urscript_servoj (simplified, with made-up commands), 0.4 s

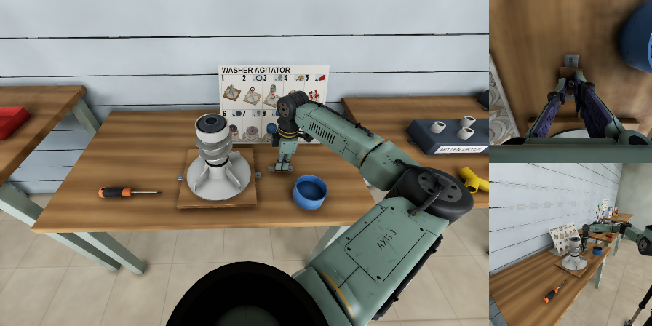R joints 61 89 -93 97 89 -87 -58, 743 -119 33, 0 0 -100, -100 -6 0, 13. Torso joints 602. Base. Head 2 49. Camera 234 3 609, 66 2 -75, 3 -100 0
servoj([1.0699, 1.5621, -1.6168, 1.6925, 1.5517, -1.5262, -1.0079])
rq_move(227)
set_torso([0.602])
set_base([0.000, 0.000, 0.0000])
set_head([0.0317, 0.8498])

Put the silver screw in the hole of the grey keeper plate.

servoj([1.0728, 1.5599, -1.6123, 1.6905, 1.5572, -1.5263, -1.0131])
rq_move(243)
